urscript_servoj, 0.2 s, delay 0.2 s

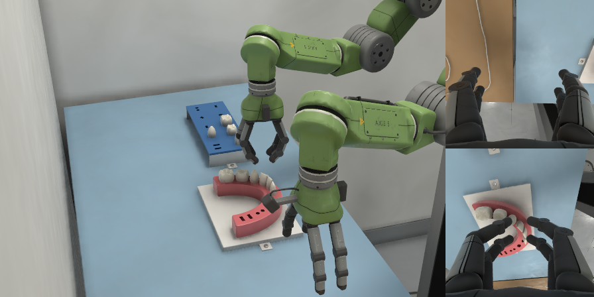R joints -23 -18 55 72 134 136 -27, 432 -24 934, 0 10 -100, -100 0 0, 24, tips 18 -20 147, 18 20 146, -18 20 146, -18 -20 147. L joints 30 -19 71 60 60 -148 128, 425 398 988, 0 0 -100, 14 -99 0, 126, tips 18 74 147, 18 -74 147, -18 -74 147, -18 74 147. Torso joints 803. Base. Camera 666 1193 1677, -10 -86 -51, -99 13 -2
servoj([-0.4005, -0.3093, 0.9680, 1.2519, 2.3370, 2.3809, -0.4651]) # right
rq_move(207) # right
set_thumb([0.018, -0.020, 0.147]) # right
set_index([0.018, 0.020, 0.146]) # right
set_middle([-0.018, 0.020, 0.146]) # right
set_ring([-0.018, -0.020, 0.147]) # right
servoj([0.5239, -0.3253, 1.2469, 1.0432, 1.0450, -2.5790, 2.2326]) # left
rq_move(0) # left
set_thumb([0.018, 0.074, 0.147]) # left
set_index([0.018, -0.074, 0.147]) # left
set_middle([-0.018, -0.074, 0.147]) # left
set_ring([-0.018, 0.074, 0.147]) # left
set_torso([0.803])
set_base([0.000, 0.000, 0.0000])

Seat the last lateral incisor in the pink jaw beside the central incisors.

servoj([-0.1609, -0.3779, 1.0624, 1.2002, 2.2661, 2.4035, -0.8181]) # right
set_thumb([0.018, -0.021, 0.146]) # right
servoj([0.5236, -0.3250, 1.2463, 1.0437, 1.0439, -2.5786, 2.2323]) # left
set_base([0.000, 0.000, 0.0001])
